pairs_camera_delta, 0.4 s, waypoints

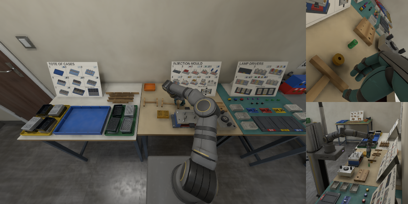R 207 18 826, 0 67 74, 99 10 -9, 26, tips 13 20 104, 20 59 106, 5 59 105. Base. Head 0 48. Camera 675, 0 -67 -74

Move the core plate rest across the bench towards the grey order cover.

position x=+4 y=+15 z=+33 rotation rx=+0.4 ry=+0.4 rz=+0.4 grip=+1 thumb thumb_x=+0 thumb_y=+0 thumb_z=+0 index index_x=+0 index_y=+0 index_z=+0 middle middle_x=+0 middle_y=+0 middle_z=+0 | base forward=+0 left=+0 turn_left=+0.0 | head pan=+0.1 tilt=+0.1
